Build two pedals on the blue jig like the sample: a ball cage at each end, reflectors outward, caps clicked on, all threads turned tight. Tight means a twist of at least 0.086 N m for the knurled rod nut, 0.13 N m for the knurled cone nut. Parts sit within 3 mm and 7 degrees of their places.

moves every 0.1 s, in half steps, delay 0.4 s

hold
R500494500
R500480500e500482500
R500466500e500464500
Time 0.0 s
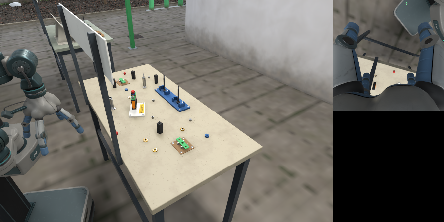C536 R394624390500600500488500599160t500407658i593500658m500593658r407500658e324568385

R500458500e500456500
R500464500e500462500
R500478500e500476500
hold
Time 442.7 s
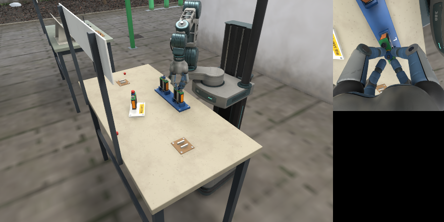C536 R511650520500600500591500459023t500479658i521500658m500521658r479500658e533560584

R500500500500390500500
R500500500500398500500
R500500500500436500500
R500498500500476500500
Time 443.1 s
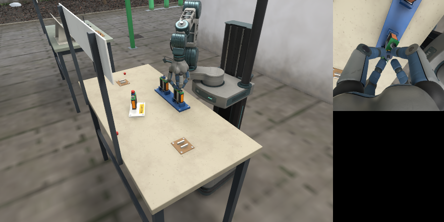C536 R511650520500600500592500538023t500479658i521500658m500521658r479500658e533560584

hold
R500500500
Rt500506500i494500500m500494500r505500500
hold
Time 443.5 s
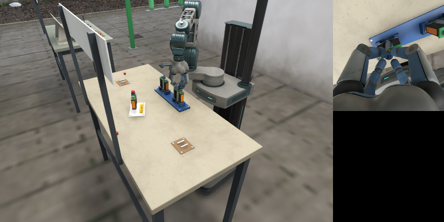C536 R511650520500600500556500583023t500479658i521500658m500521658r479500658e533560584

Rt500506500m500494500r505500500
R501500501500502500500t500501500i499500500r505500500
Rt500505498i493500497m500494497r505500498
R500502500500502500500t500507496i490500495m500490495r508500496
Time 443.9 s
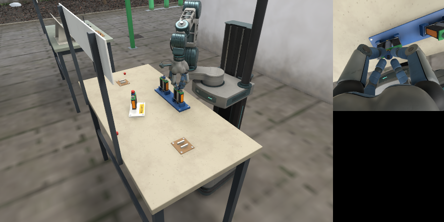C536 R511650520500600500555500584018t500482658i519500658m500519658r481500658e533560584

R500502500500508500500m500491495
R500502500500544500500m500493497
R500504500500580500500t500504498i494500497m500494497r505500497
R500504500500598500500i493500497m500494497r505500497
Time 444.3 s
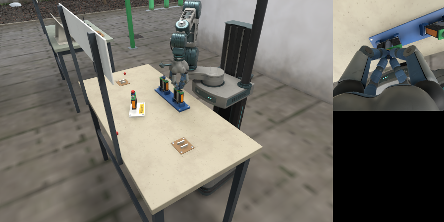C536 R511650520500600500556500583013t500483658i517500658m500516658r484500658e533560585

R500504500500602500500t500505498i492500496m500493496r506500496
R500504500500604500500i492500496m500492496r507500497e496494499
R500504500500604500500t500506498i491500495m500491495r508500496
R501504501500604500500t500506497i490500494m500489494r509500495
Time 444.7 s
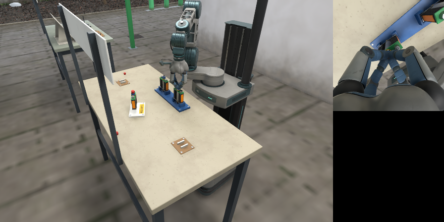C536 R511649520500600500588500547004t500488656i512500656m500511655r488500655e533560585

R500504500501602499500t500507496i489500494m500488493r510500494
R500504500501602499500t500508496i488500494m500487493r511500494
R500502500500604500500i487500493m500486492r512500493
R501502501500604500500t500509495i486500492m500485491r513500492
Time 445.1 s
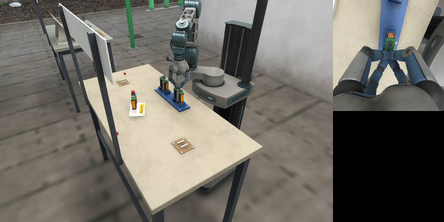C536 R511649520499600499598500482004t500489656i511500655m500511655r489500655e533560585

R501502501500602500500t500510495i485500491m500483490r515500492
R500502500500602500500t500511494i484500490m500482489r516500491
R500502500500602500500i482500489m500481488r517500490
R501502501499604499500t500512493i481500488m500480487r518500489
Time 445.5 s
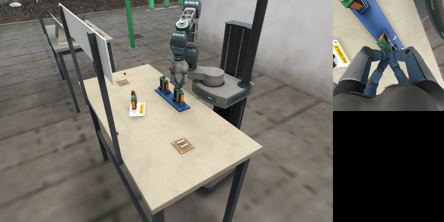C536 R511649520499600500559500420003t500489656i511500655m500511655r489500655e533560585

R501502501499604499500
R500502500500602500500t500514492i479500486m500478486r520500487
R500502500500600500500i478500485m500477485r521500486
R501502501500590500500t500515491i477500484m500476484r522500485
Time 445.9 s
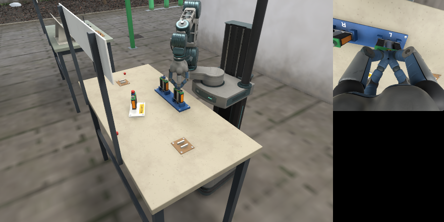C536 R511649520499600500488500401003t500489656i511500655m500511655r489500655e533560585

R501502501500578500500t500516490i476500483m500475483r523500484
R501502501500572500500
R501502501500570500500e497494500
R501502501499570499500
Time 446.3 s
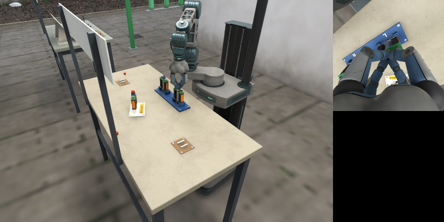C536 R511649520500600500420500441003t500489656i511500655m500511655r489500655e533560585

R501502501499566499500
R500502500500544500500
hold
hold
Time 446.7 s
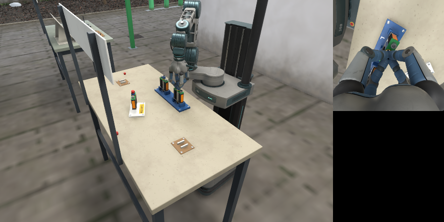C536 R511650520500600500401500489003t500489655i511500655m500512656r489500655e533560585

hold
Rt500513492i479500486m500478485r521500486
Rt500503497i491500494m500491494r508500494
Rt500492501i506500500m500506500r494500500
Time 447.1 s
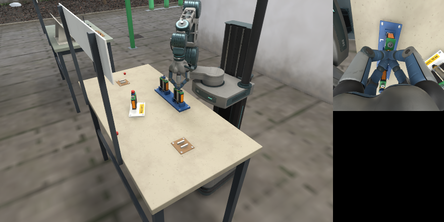C536 R511650520500600500400500507003t500489655i511500655m500511656r489500655e533560585

Rt500488502i512500502m500511502r488500502
Rt500487503i514500503m500513503r487500503
Rt500493502r491500503
R500500500i504500501m500504501r497500501
Rt500501500
R500498500t500497500i503500500m500504500r496500500
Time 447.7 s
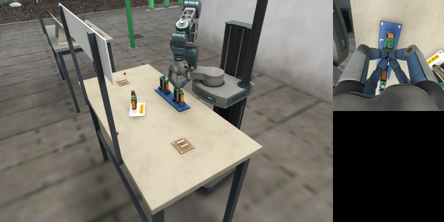C536 R511650520500600500400500508017t500481656i517500656m500517656r482500656e533560585

R500486500
R499472499
R492468494
R482470484
R461480465
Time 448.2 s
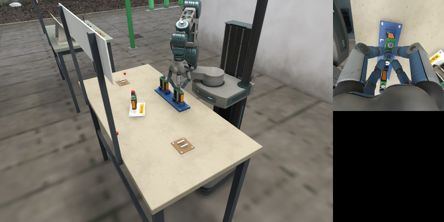C536 R511650520500600500400500508029t500476658i524500657m500524657r476500657e533560585

R439490448
R420500435
R411506428
R407512423
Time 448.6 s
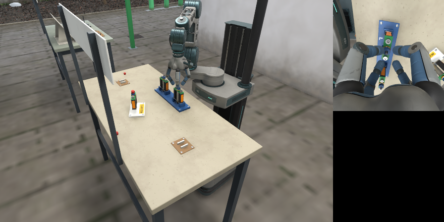C536 R510643519500600500400500508035t500473658i527500658m500527658r473500657e533560585

R408518422
R408520422
R407522423
R408524425e436540414
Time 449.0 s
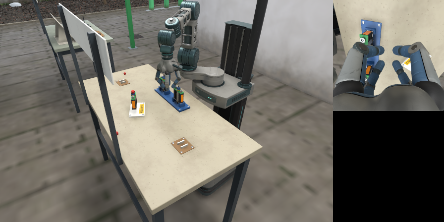C536 R494643506500600500400500508035t500473658i527500658m500527658r473500657e526559567

R409526423
R408528425
R408530422
R411534422
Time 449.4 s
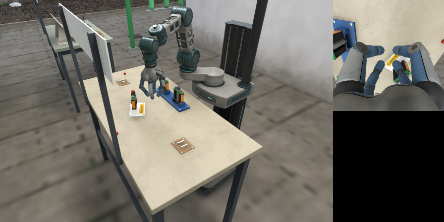C536 R473647490501600500400501508035t500473658i527500658m500527658r473500657e514563546

R412536426
R416538428
R423538432
R439538445
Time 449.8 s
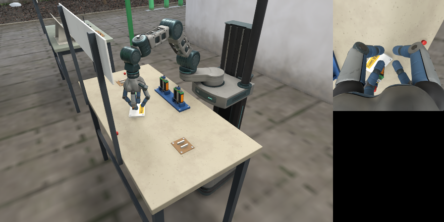C536 R454652474501600500400501508035t500473658i527500658m500527658r473500657e499575527

R453534460
R471528475
R486524486
R496512493
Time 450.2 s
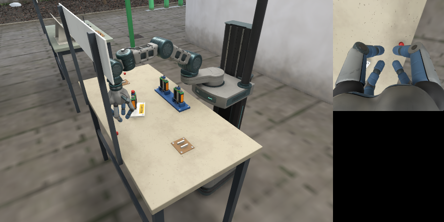C536 R436660459501600500400501508035t500473658i527500658m500527658r473500657e487593509

hold
hold
hold
R499514501e503492492
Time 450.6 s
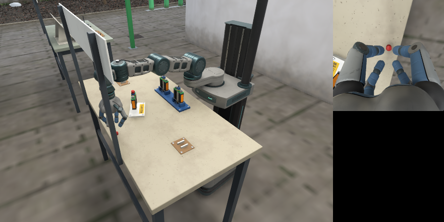C536 R429667453500600500400500508035t500473658i527500658m500527658r473500657e484609499

R499530501e506484494
R501544499e504486499
R501550501500500500500
R500542503
